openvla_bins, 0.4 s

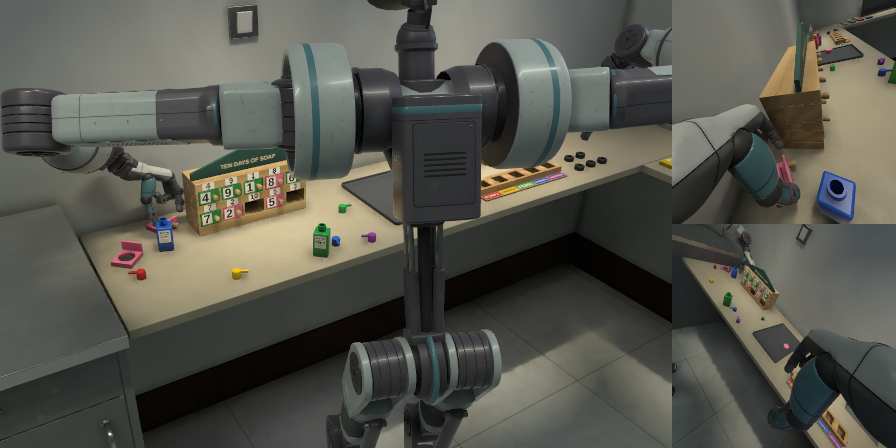R 588 -240 1611, -2 87 48, -85 -27 45, 44, tips 21 13 153, 21 102 155, 9 54 93. L -462 -32 1735, 20 91 36, -52 41 -75, 44, tips 21 -14 153, 21 -102 155, 9 -54 93. Camera 897, 2 -87 -49

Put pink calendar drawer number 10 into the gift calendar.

128 128 128 128 128 128 96 128 128 128 128 128 128 128 128 128 128 149 140 128 130 129 85 128 124 128 128 131 128 128 128 128
